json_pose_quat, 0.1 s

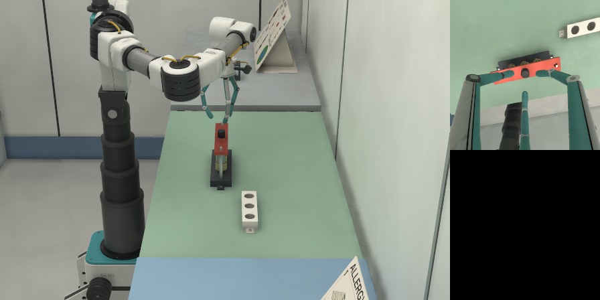R 379 -173 202, -2 -1 -100, -69 -73 2, 56, tips 0 -35 200, 29 17 199, -30 17 199. Base. Camera 385 -2270 1109, 0 90 -44, 100 0 0
{"arm": {"position": [0.379, -0.173, 0.202], "rotation": [0.008, 0.929, -0.369, -0.007], "gripper": 0.056, "thumb": [0.000, -0.035, 0.200], "index": [0.029, 0.017, 0.199], "middle": [-0.030, 0.017, 0.199]}, "base": [0.000, 0.000, 0.000]}

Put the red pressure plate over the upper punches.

{"arm": {"position": [0.379, -0.174, 0.231], "rotation": [0.009, 0.929, -0.369, -0.008], "gripper": 0.060, "thumb": [0.000, -0.036, 0.200], "index": [0.032, 0.018, 0.199], "middle": [-0.031, 0.018, 0.199]}}
